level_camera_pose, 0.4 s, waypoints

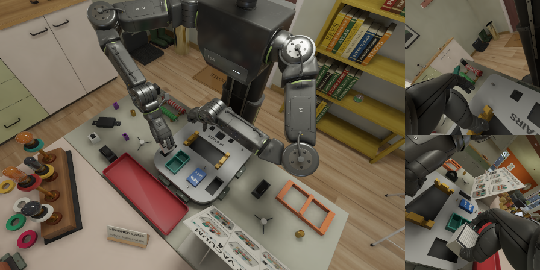R -112 674 441, 0 100 1, 57 0 -82, 41, tips 13 13 104, 20 66 105, 5 66 105, -8 35 48, -18 35 43. L 13 685 540, -1 100 0, 58 1 -82, 64, tips 13 -1 104, 20 -77 105, 6 -77 105, -8 -34 55, -18 -33 50. Base. Camera 813, 3 82 57, 100 -4 0
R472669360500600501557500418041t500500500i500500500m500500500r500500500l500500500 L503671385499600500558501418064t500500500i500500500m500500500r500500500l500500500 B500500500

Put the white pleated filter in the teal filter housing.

R480671345500600500577500436026t501517497i499492499m501491498l501499501 L503671385499600500558501418063r500500499l500500499 B501500500
